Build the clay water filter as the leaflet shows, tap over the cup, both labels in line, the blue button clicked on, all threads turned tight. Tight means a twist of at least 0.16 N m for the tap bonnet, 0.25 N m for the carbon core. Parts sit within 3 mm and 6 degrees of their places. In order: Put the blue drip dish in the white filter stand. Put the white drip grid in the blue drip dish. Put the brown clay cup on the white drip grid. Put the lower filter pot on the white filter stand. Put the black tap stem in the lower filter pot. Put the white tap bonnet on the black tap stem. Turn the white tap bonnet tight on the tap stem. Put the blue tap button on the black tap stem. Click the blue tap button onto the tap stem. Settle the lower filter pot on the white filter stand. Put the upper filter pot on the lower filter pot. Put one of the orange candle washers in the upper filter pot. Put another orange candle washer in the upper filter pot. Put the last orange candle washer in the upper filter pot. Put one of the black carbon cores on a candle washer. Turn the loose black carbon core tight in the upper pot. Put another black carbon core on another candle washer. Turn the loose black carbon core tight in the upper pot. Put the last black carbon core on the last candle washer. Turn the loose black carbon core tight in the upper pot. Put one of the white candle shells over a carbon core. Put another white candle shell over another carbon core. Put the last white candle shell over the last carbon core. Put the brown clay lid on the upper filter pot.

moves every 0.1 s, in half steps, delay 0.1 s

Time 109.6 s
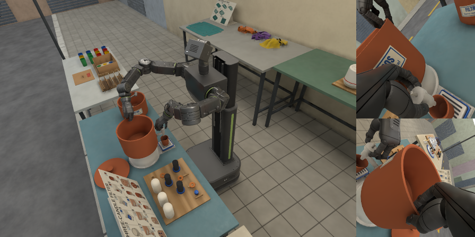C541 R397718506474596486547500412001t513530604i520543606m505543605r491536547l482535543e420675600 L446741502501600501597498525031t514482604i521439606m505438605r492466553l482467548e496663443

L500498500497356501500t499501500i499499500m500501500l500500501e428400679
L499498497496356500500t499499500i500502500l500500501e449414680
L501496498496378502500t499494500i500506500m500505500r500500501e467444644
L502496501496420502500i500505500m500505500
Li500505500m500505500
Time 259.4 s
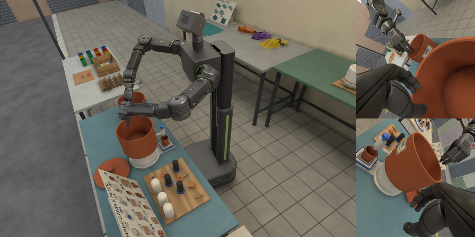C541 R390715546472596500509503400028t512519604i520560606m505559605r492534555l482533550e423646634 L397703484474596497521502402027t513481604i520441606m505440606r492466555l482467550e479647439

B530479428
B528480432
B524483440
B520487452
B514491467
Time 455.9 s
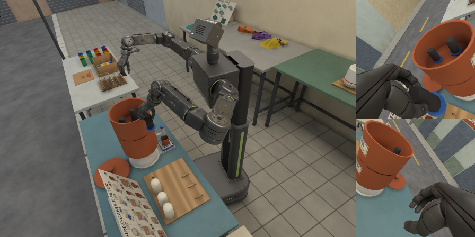C541 R394668566500600500451500413022t513522605i520557605m505556605r492534556l482533550e468639621 L442664447501600500600499491029t513481604i520440605m505439605r491464547l482465543e518636388

L427430594500464500500e423364612
L425432594501464503500e436368630
L426454593501464503500e444384639
L429490588501464503500e443416637
L442532570501470503500e444458609
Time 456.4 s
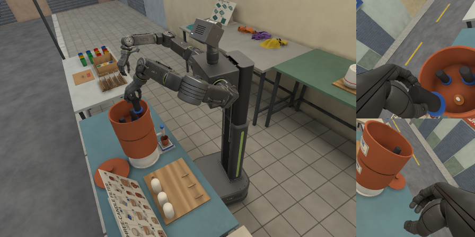C541 R394668566500600500451500413022t513522605i520557605m505556605r492534556l482533550e468639621 L426652468501600500599499516029t513481604i520440605m505439605r491464547l482465543e501608411

L464566543e450494565
L481576519501492503500e463514529
L496570502e474518507
L502548497
L506524499
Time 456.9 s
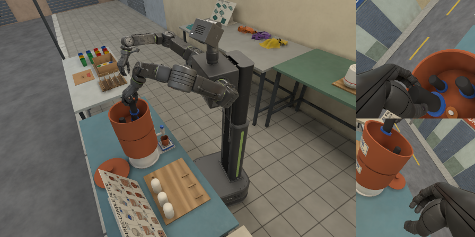C541 R394668566500600500451500413022t513522605i520557605m505556605r492534556l482533550e468639621 L419664475500600499596500527029t513481604i520440605m505439605r491464547l482465543e492604426

hold
hold
hold
hold
hold
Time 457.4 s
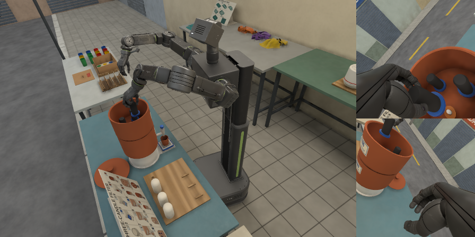C541 R394668566500600500451500413022t513522605i520557605m505556605r492534556l482533550e468639621 L419666476500600500596500527029t513481604i520440605m505439605r491464547l482465543e491605425

hold
L504498498
L505498496
hold
hold
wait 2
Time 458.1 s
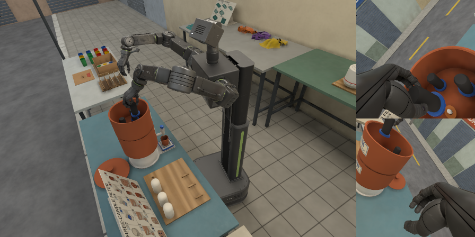C541 R394668566500600500451500413022t513522605i520557605m505556605r492534556l482533550e468639621 L420666475500600500596500527029t513481604i520440605m505439605r491464547l482465543e492605425

L505534496
L506568494
L506590494503498499500
L505588496e473530502
L504576498
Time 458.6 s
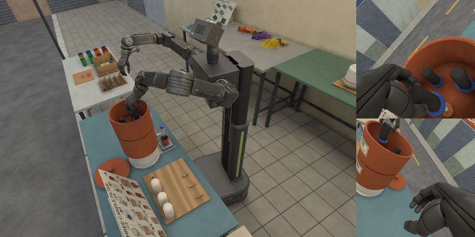C541 R394668566500600500451500413022t513522605i520557605m505556605r492534556l482533550e468639621 L420677475500600500596500528029t513481604i520440605m505439605r491464547l482465543e489608424

L503564499
L504546500
L504530498
L504520498
L504516498
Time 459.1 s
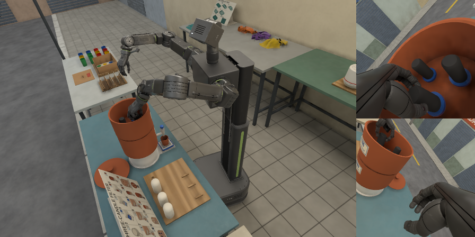C541 R394668566500600500451500413022t513522605i520557605m505556605r492534556l482533550e468639621 L420688475500600501596500528029t513481604i520440605m505439605r491464547l482465543e485613425

L503516499
L503514499t500483496m500509497
L503510499
hold
hold
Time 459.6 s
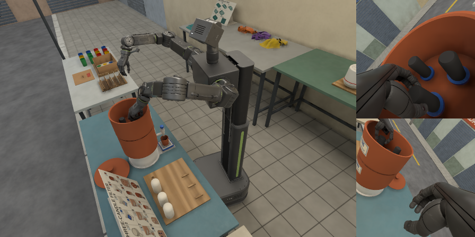C541 R394668566500600500451500413022t513522605i520557605m505556605r492534556l482533550e468639621 L420691475500600501596500528029t513481604i520440605m505439605r491464547l482465543e484615425

hold
L503500495500546500500t500481494i499509498m500510496e515508469
L503502495500592500500t500480494
L503502495500624500500
L503500495502630501500
L500500496501626503500
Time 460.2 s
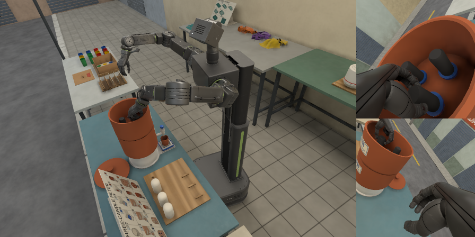C541 R394668566500600500451500413022t513522605i520557605m505556605r492534556l482533550e468639621 L420692475501600500599499489029t513480604i520440605m505439604r491464547l482465543e487617417

L500500496502622504500
L498500496502624504500
L498500496503630502500
L498500496503638499500
L498500499504644500500e437582555
